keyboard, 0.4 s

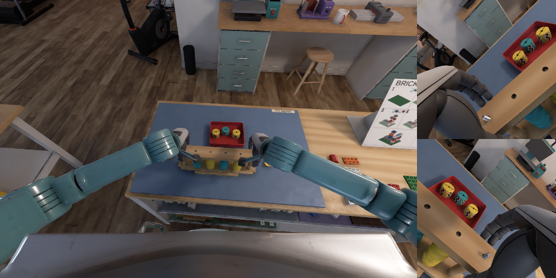R 164 545 298, 0 100 -1, 7 1 100, 58, tips 15 10 124, 24 83 126, 7 83 125. L -92 544 318, 0 100 0, -8 0 -100, 58, tips 15 -10 125, 24 -83 126, 7 -83 125. Base. Head 0 56. Camera 687, 0 83 56, 100 0 0

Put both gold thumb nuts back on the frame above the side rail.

R> r6 L> r6
